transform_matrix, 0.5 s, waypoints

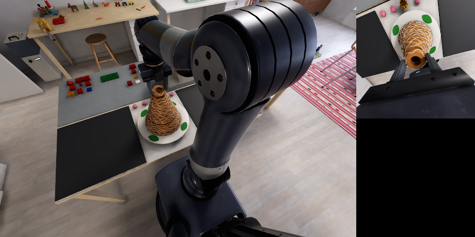R 421 34 276, -1 0 -100, 0 -100 0, 54. Base. Camera 4 126 694, 50 -22 -84, -40 -92 0
matrix: 1.000 0.004 -0.007 0.421 0.004 -1.000 0.004 0.034 -0.007 -0.004 -1.000 0.276; gripper: 0.054
base: 0.000 0.000 0.000

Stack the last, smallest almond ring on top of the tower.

matrix: 1.000 0.003 -0.008 0.422 0.003 -1.000 0.006 0.034 -0.008 -0.006 -1.000 0.264; gripper: 0.051
base: 0.000 0.000 -0.001
